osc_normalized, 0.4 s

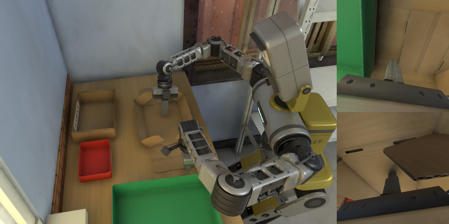R 454 -232 18, 2 42 -90, -98 -16 -10, 0. L 372 92 36, -2 0 -100, 7 -100 0, 0. Base. Camera 453 740 940, -1 -73 -69, -100 2 -1

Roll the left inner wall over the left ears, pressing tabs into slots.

[0.000, 0.000, 0.000, 0.000, 0.000, 0.000, 0.99, 0.003, -0.004, -0.143, 0.000, 0.000, 0.000, 1.00, 0.000, 0.000, 0.000]
